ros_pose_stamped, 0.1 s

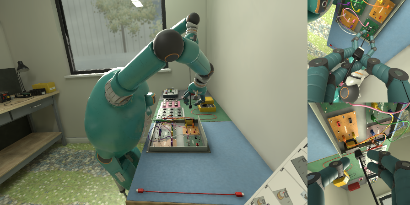R 393 -35 220, -20 55 -81, -96 7 29, 28, tips 0 -24 145, 12 22 147, -12 22 147. L 388 33 440, -14 -34 -93, 88 39 -27, 0, tips 0 10 144, 12 -14 148, -12 -1 143. Base. Camera 305 -937 501, -13 95 -28, 99 11 -8
right_pose: {position: {x: 0.3933, y: -0.0351, z: 0.2201}, orientation: {x: -0.618, y: 0.724, z: 0.288, w: 0.107}}
right_gripper: {position: 0.0282}
right_thumb: {thumb_x: 0.0000, thumb_y: -0.0236, thumb_z: 0.1455}
right_index: {index_x: 0.0115, index_y: 0.0216, index_z: 0.1470}
right_middle: {middle_x: -0.0115, middle_y: 0.0218, middle_z: 0.1469}
left_pose: {position: {x: 0.3882, y: 0.0332, z: 0.4404}, orientation: {x: 0.519, y: 0.834, z: -0.183, w: 0.031}}
left_gripper: {position: 0.0000}
left_thumb: {thumb_x: 0.0000, thumb_y: 0.0098, thumb_z: 0.1443}
left_index: {index_x: 0.0115, index_y: -0.0140, index_z: 0.1479}
left_middle: {middle_x: -0.0115, middle_y: -0.0006, middle_z: 0.1434}
base: {forward: 0.0000, left: 0.0000, turn_left: 0.000}

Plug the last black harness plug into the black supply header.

right_pose: {position: {x: 0.3922, y: -0.0194, z: 0.2161}, orientation: {x: -0.604, y: 0.735, z: 0.290, w: 0.110}}
right_gripper: {position: 0.0236}
right_thumb: {thumb_x: 0.0000, thumb_y: -0.0216, thumb_z: 0.1445}
right_index: {index_x: 0.0115, index_y: 0.0186, index_z: 0.1460}
right_middle: {middle_x: -0.0115, middle_y: 0.0198, middle_z: 0.1459}
left_pose: {position: {x: 0.3881, y: 0.0334, z: 0.4405}, orientation: {x: 0.519, y: 0.834, z: -0.183, w: 0.031}}
left_thumb: {thumb_x: 0.0000, thumb_y: 0.0008, thumb_z: 0.1404}
left_index: {index_x: 0.0115, index_y: -0.0011, index_z: 0.1433}
left_middle: {middle_x: -0.0115, middle_y: 0.0003, middle_z: 0.1430}
base: {forward: 0.0002, left: 0.0000, turn_left: 0.000}
